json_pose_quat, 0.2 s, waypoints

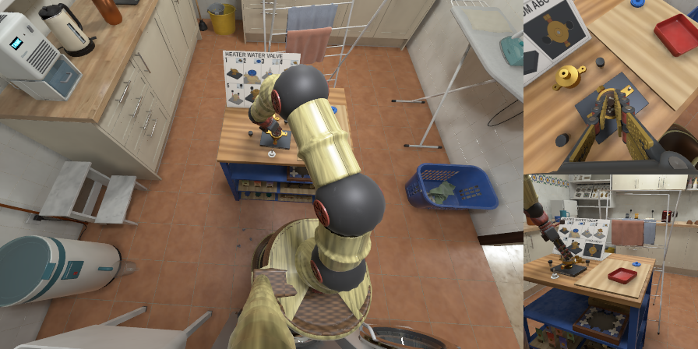R 684 112 96, 36 -34 -87, -68 -73 0, 14. Camera 38 194 956, 41 0 -91, 0 -100 0
{"arm": {"position": [0.684, 0.112, 0.096], "rotation": [0.094, 0.899, -0.355, 0.239], "gripper": 0.014}}

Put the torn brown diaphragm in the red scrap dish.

{"arm": {"position": [0.684, 0.102, 0.116], "rotation": [0.090, 0.899, -0.355, 0.242], "gripper": 0.007}}
